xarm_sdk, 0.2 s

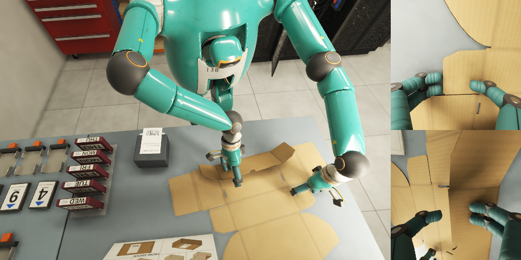R 506 -85 41, 39 -1 -92, -92 1 -39, 45, tips 0 -31 129, 12 30 131, -12 30 131. L 621 154 2, 1 -10 -99, -3 -99 10, 45, tips 0 31 130, 12 -30 131, -12 -30 130. Base. Camera 690 -252 717, -52 12 -85, 27 96 -3
right.set_servo_cartesian([505.9, -84.7, 40.6, -157.2, -0.2, -90.4])
right.set_gripper_position(302)
right.move_thumb(0.0, -31.5, 129.3)
right.move_index(11.5, 30.3, 130.8)
right.move_middle(-11.5, 30.5, 130.9)
left.set_servo_cartesian([620.8, 154.4, 2.3, 174.3, -0.8, -1.6])
left.set_gripper_position(300)
left.move_thumb(0.0, 31.3, 129.6)
left.move_index(11.5, -30.4, 130.6)
left.move_middle(-11.5, -30.2, 130.3)
base.move(0.0, 0.0, 0.0)

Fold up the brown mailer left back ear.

right.set_servo_cartesian([508.0, -84.9, 31.1, -156.8, -0.1, -90.7])
right.set_gripper_position(339)
right.move_thumb(0.0, -32.1, 129.2)
right.move_index(11.5, 40.0, 135.5)
right.move_middle(-11.5, 31.8, 133.7)
left.set_servo_cartesian([621.8, 153.1, -1.9, 174.1, -0.7, -1.6])
left.set_gripper_position(324)
left.move_thumb(0.0, 30.8, 129.4)
left.move_index(11.5, -33.3, 132.3)
left.move_middle(-11.5, -34.0, 133.0)
